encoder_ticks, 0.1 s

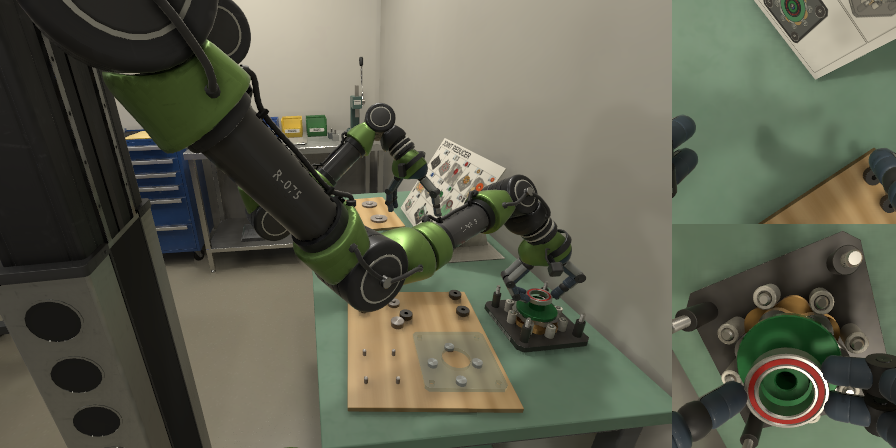R joints -25 30 69 -33 -66 -132, 682 -8 68, 10 -3 -99, -95 31 -11, 41, tips 0 -29 129, 12 29 130, -12 29 130. L joints 17 5 123 38 -97 127, 515 281 172, 17 3 -98, 65 -75 10, 111, tips 0 65 146, 12 -64 147, -12 -64 147. Torso joints 691. Base. Camera 191 -540 515, 13 90 -41, 99 -16 -3
1761,2387,2838,1676,1300,544,41,0,-29,129,12,29,130,-12,29,130,2242,2107,3451,2475,946,3489,111,0,65,146,12,-64,147,-12,-64,147,691,0,0,2048

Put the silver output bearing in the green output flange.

1760,2386,2834,1671,1306,549,26,0,-25,127,12,26,129,-12,25,129,2242,2107,3450,2475,946,3489,112,0,65,146,12,-65,147,-12,-64,147,691,0,0,2048
